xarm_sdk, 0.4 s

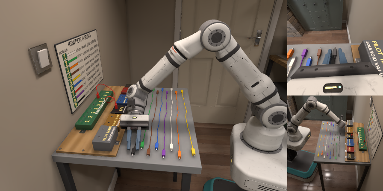R 530 329 871, -26 78 -57, 95 32 1, 22. Base. Camera 279 785 1350, 36 -81 -46, -92 -39 -4
arm.set_servo_cartesian([530.2, 329.3, 871.1, 179.1, -55.3, 109.7])
arm.set_gripper_position(166)
base.move(0.0, 0.0, 0.0)

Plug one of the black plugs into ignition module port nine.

arm.set_servo_cartesian([530.2, 330.9, 863.2, 179.0, -55.3, 109.7])
base.move(0.1, 0.0, 0.0)
